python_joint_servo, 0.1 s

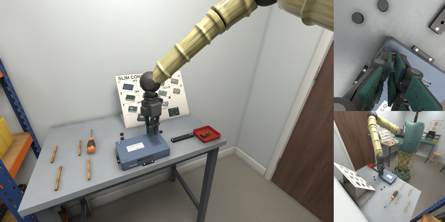R joints 122 35 26 98 118 48 134, 766 -321 71, 0 0 -100, -99 14 0, 8. Torso joints 664. Base. Camera 329 110 472, 57 -70 -44, -77 -63 1
arm.servo_j([2.133, 0.618, 0.457, 1.709, 2.057, 0.833, 2.341])
arm.gripper.move(0.008)
torso.move(0.664)
base.move(0.000, 0.000, 0.000)

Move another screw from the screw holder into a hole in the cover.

arm.servo_j([2.127, 0.618, 0.456, 1.706, 2.055, 0.829, 2.340])
arm.gripper.move(0.005)
